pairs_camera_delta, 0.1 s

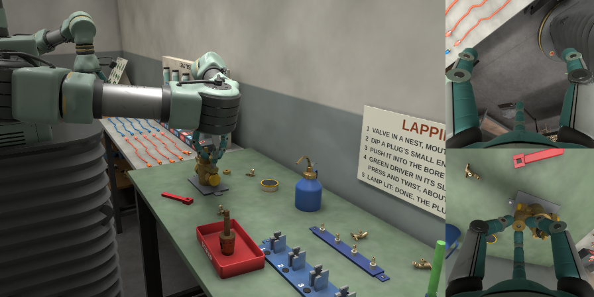R -29 21 1052, 3 95 32, -26 -30 92, 23, tips 0 -20 146, 15 11 145, -19 8 146. L -456 -176 1309, 2 95 32, 43 28 -86, 142, tips 0 82 147, 71 -41 147, -71 -41 147. Base. Camera 468, -3 -95 -32

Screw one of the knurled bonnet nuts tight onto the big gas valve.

R: position x=+0 y=-3 z=-1 rotation rx=-1.0 ry=-35.0 rz=-11.9 grip=-1 thumb thumb_x=+0 thumb_y=+1 thumb_z=+0 index index_x=+0 index_y=+0 index_z=+0 middle middle_x=+0 middle_y=+0 middle_z=+0 | L: position x=+0 y=+0 z=+0 | base forward=+0 left=+0 turn_left=+0.0
